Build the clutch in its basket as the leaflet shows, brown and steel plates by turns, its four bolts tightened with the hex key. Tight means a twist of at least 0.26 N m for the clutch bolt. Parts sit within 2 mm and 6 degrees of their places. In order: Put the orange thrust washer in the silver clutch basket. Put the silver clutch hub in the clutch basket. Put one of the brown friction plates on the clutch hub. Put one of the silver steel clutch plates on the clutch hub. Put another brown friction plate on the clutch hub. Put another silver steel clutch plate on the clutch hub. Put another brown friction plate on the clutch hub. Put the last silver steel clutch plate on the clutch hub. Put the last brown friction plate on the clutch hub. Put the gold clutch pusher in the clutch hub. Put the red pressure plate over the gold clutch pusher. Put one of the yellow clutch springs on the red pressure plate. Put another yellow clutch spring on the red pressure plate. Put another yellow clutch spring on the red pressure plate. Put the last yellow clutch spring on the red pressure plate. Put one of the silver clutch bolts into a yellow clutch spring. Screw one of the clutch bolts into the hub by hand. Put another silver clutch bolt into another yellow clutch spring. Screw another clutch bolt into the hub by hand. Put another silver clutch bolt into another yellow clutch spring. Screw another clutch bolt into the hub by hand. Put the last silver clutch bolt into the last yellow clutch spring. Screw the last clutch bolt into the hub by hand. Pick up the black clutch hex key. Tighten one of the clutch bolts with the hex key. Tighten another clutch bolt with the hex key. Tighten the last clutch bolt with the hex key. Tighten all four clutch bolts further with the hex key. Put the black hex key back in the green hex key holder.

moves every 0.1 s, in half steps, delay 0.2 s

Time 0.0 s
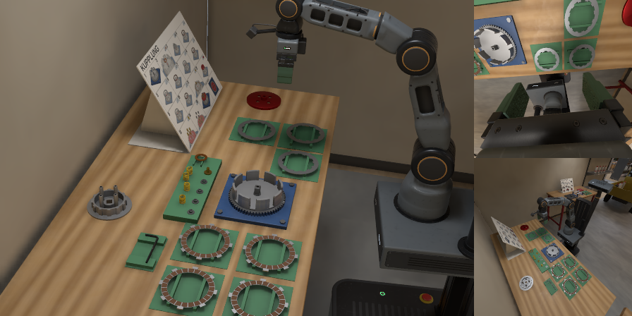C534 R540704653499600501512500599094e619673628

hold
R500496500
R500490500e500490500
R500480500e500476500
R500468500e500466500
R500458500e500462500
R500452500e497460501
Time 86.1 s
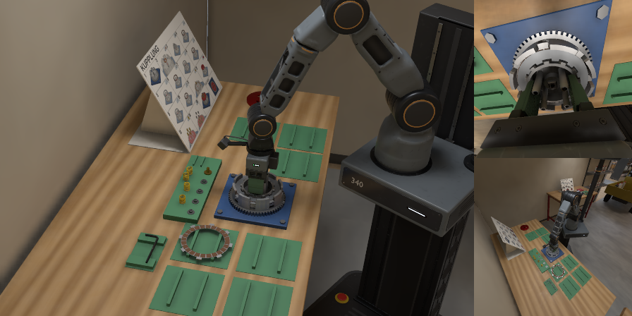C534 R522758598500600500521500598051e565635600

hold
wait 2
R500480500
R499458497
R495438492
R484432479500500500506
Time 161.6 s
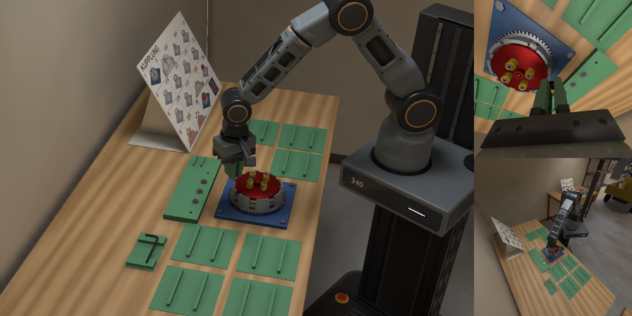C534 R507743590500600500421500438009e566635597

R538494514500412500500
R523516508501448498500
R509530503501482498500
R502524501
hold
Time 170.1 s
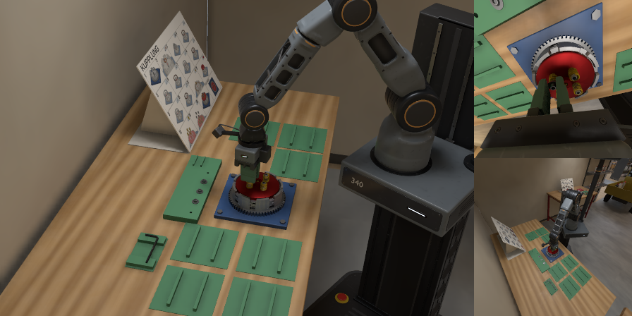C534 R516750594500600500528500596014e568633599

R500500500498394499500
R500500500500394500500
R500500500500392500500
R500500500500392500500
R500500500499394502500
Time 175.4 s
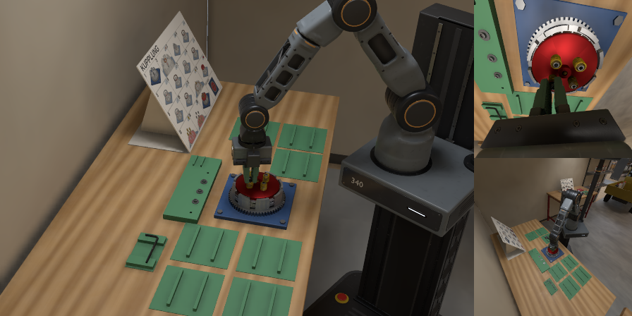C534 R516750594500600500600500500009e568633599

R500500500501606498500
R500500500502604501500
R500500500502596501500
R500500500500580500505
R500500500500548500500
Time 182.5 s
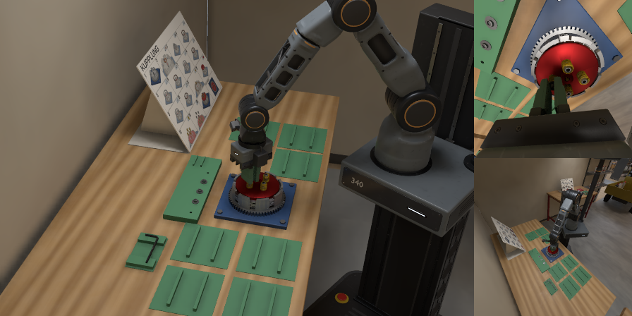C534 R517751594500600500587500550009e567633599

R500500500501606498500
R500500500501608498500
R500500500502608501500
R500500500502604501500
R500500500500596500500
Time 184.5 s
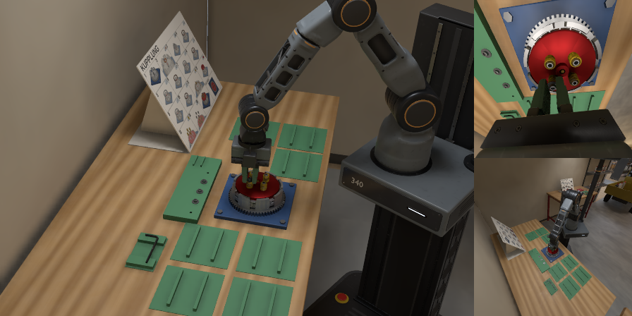C534 R517750594500600500600500497014e567633599

R500500500499392502500
R500500500500392500500
R500500500500394500500
R500500500498394499500
R500498500498392499500
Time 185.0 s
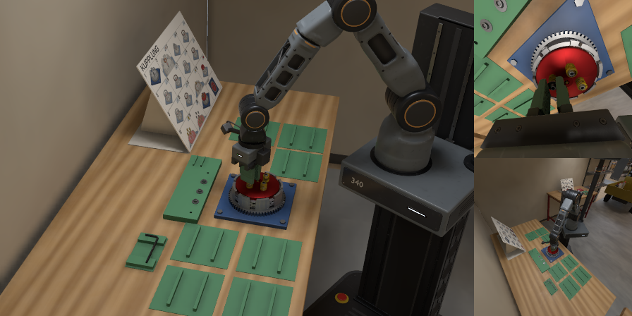C534 R517750594500600500555500583014e568633599

R500500500500392500500
R500500500500394500500
R500500500500394500500
R500500500500392500500
R500500500500392500500
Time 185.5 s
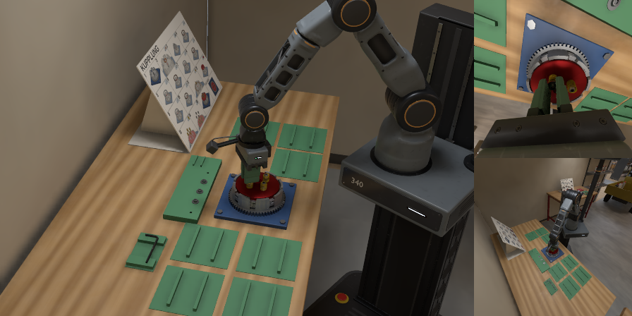C534 R517750594500600500450500586014e567633599

R500500500498394499500
R500500500497394501500
R500500500499392502500
R500500500500392500500
R500500500500392500500
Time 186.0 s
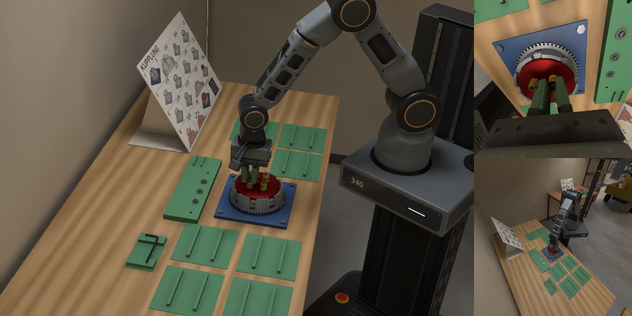C534 R517750594500600500400500502014e568633599

R500500500500394500500
R500498500500394500500
R500500500498394499500
R500500500498404499500
R500502500500420500500
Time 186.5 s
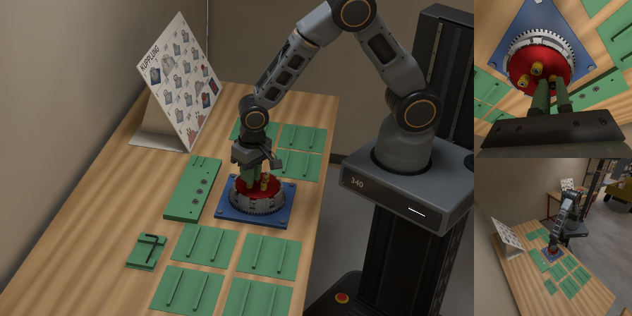C534 R517750594500600500446500416014e567633599

R500502500499452502500
R500500500
hold
R500500500500502500494
hold
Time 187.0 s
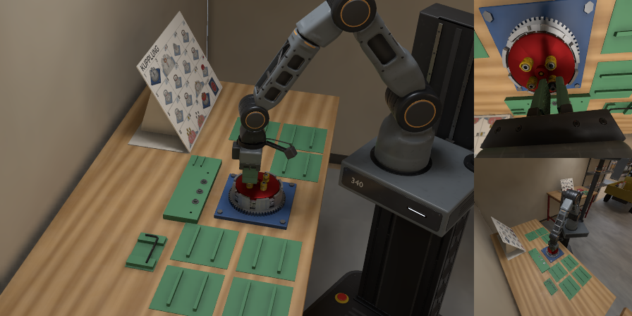C534 R516751594500600500491500400014e567633599

hold
hold
hold
hold
hold
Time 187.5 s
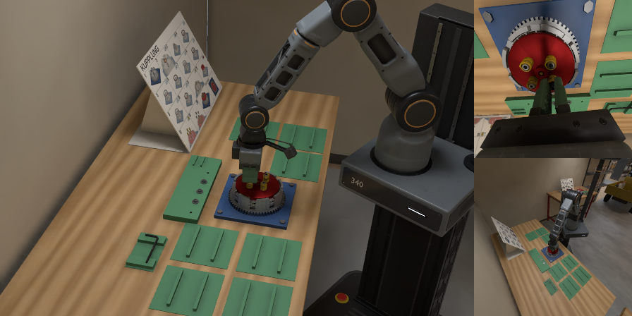C534 R516751594499600500490500400009e567633599

R500500500500500500497
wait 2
R500500500501534498500
R500500500501570498500
R500500500500590500500
R500500500500600500500
R500500500502606501500
R500500500502608501500
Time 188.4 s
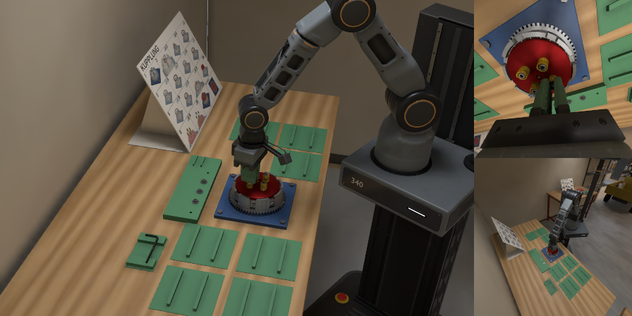C534 R516751594500600500441500419009e567633599

R500500500500608500500
R500500500501608498500
R500500500501606498500
R501500498500606500500
R500500500500608500500
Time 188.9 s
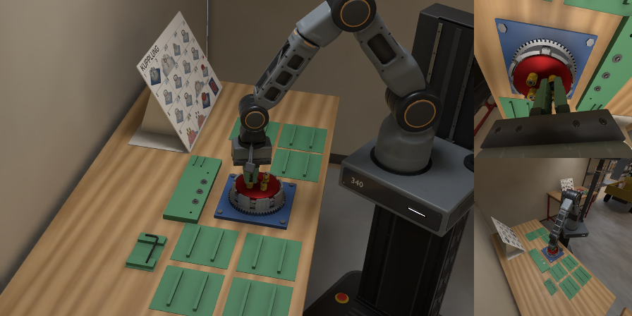C534 R516751594500600500400500498009e567633599

R500500500500608500500
R500500500501608498500
R500500500501606498500
R500500500502606501500
R500500500502608501500
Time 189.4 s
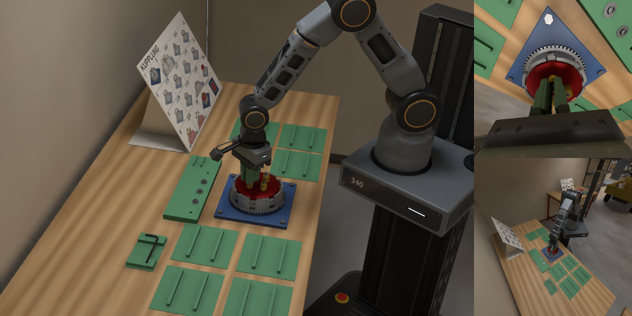C534 R517751594500600499446500584009e567633599

R500500500500608500500
R500500500500608500500
R500500500501608498500
R500500500501606498500
R500500500500606500500
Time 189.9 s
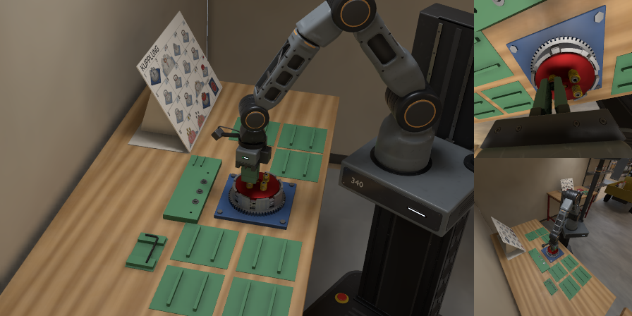C534 R517751594500600500552500586009e567633599

R500500500502608501500
R500500500502608501500
R500500500500608500500
R500500500500608500505
R500500500500608500500
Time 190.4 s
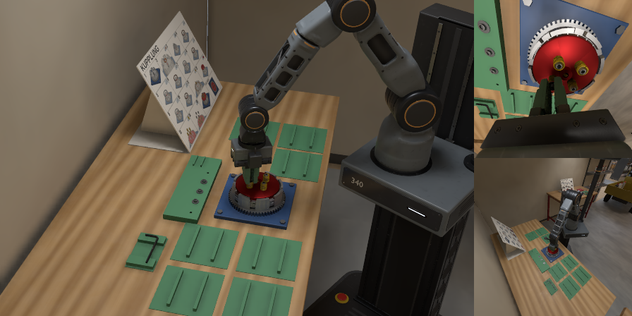C534 R517751594500600500599500512009e567633599

R500500500500608500500
R500500500501606498500
R500500500501596498500
R500500500502580501500
R500500500502548501500
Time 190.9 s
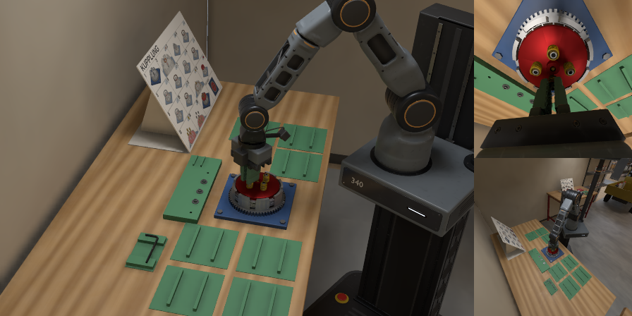C534 R516751594500600499562499422009e567633599

hold
hold
hold
R500500500500500500513
hold
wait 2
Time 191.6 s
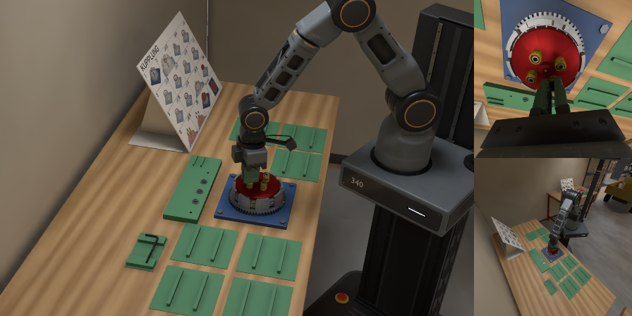C534 R517751594500600500528500404009e567633599

hold
hold
R500490500
R500472500
R494460500500486500500
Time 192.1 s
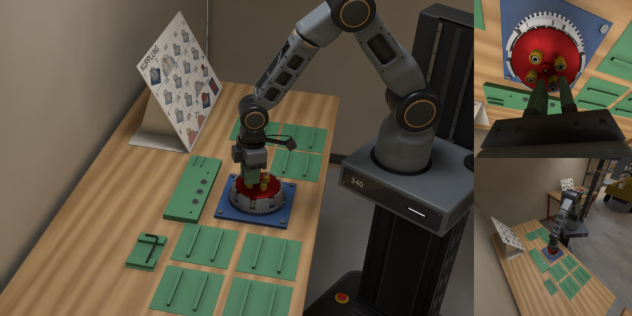C534 R517751594500600500528500404022e568633599

R483462505500462500500
R472476507498436499500
R465496509498412499500
R461512509500400500500
R461518509500396500500
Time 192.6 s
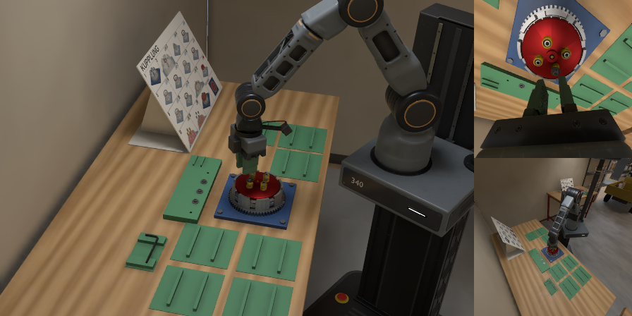C534 R513743595500600500553500415022e571631600

R461518509499396502500
R458518510497396501500
R458518510498396499500
R460518511500396500500
R460518511499396502500
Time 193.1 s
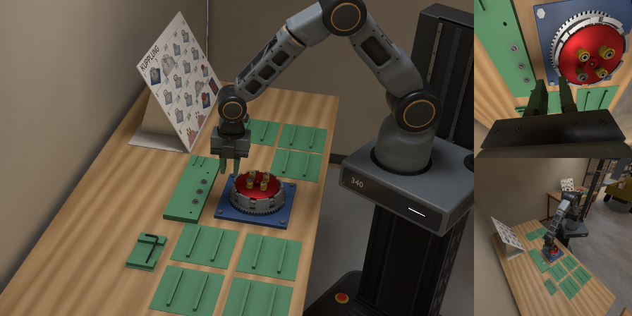C534 R502747597500600500600500496022e562637601

R459518508499396502500
R459520508499396502500
R460520511499396502500
R464522510500404500500
R470528506500418500500
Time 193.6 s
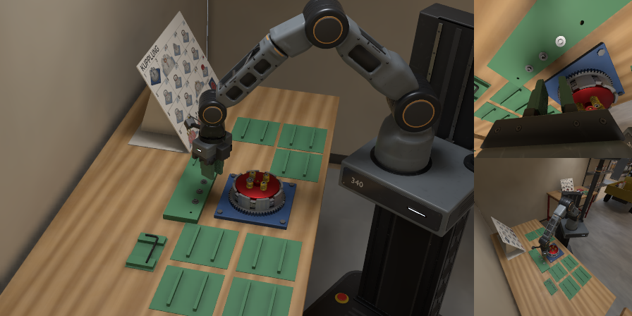C534 R490753600500600500550500587022e553647602

R480534503500444500500
R489536502500476500500
R497528501
R500514500499500502500
hold
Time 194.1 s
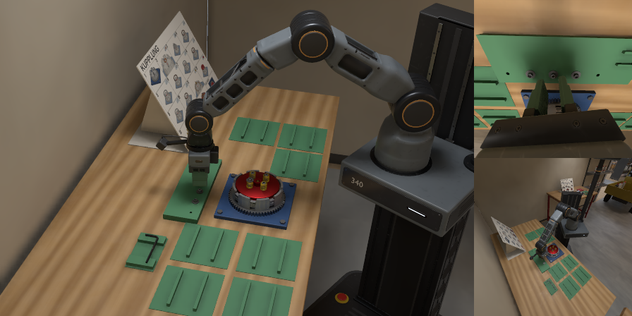C534 R484760602501600500499500600022e548655602

hold
hold
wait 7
R500510500
R500522500
R500524500
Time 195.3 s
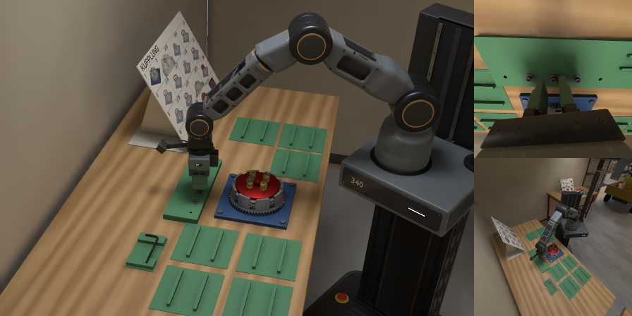C534 R484762602500600500499500600022e547655602

R502520501
R502512501
hold
hold
R500500500500500500486
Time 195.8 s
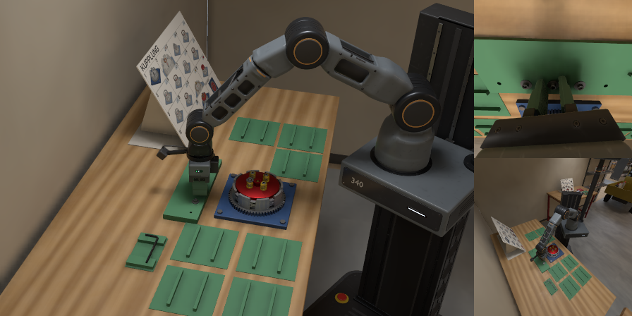C534 R484767602500600500499500600022e545659603

hold
hold
hold
hold
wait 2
R500498500500500500497
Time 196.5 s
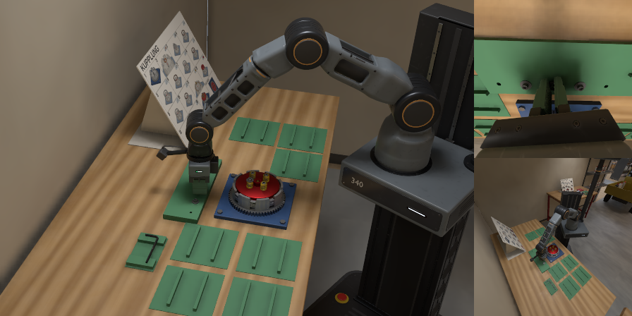C534 R484767602500600500499500600009e545659603

hold
R500500500
hold
R500498500
R500480500
R500458500
R506436500500496500500
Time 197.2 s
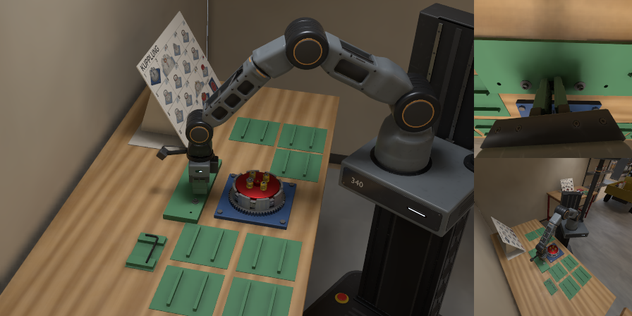C534 R484767602500600500499500600009e545659603

R515424499500486500500
R528436499501450498500
R539458499501414498500
R548474498498398499500
R554476498498394499500
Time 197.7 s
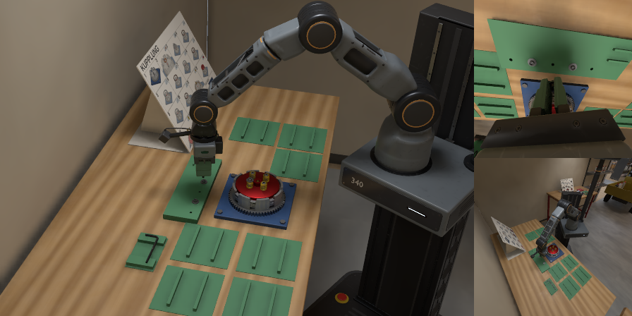C534 R488750602500600500473500596009e555645602

R556476499500394500500
R554478498500394500500
R554478498498394499500
R553478500498396499500
R553476500500396500500
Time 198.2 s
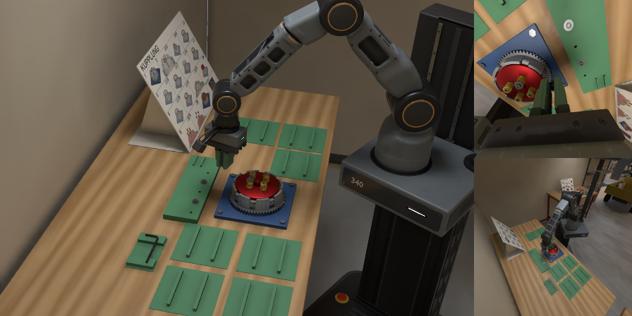C534 R503744601500600500404500529009e566634602

R554476498500394500500
R554478498500394500500
R554478498501394498500
R551480499499396497500
R548490498498404499500
